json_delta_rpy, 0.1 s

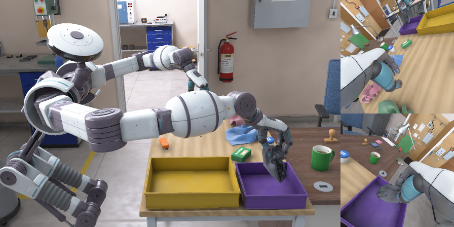R 962 -406 168, 13 2 -99, 98 14 14, 8, tips 15 44 153, 29 70 153, 6 75 154. L 721 159 166, 0 0 -100, -76 64 0, 24, tips 22 -36 153, 30 -80 155, 6 -80 155. Base. Camera 621 -1490 757, -3 93 -37, 100 2 -3

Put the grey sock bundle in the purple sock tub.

{"right": {"position": {"x": 0.0, "y": -0.6, "z": -0.2}, "grip": 0.00}, "left": {"grip": 0.21}}
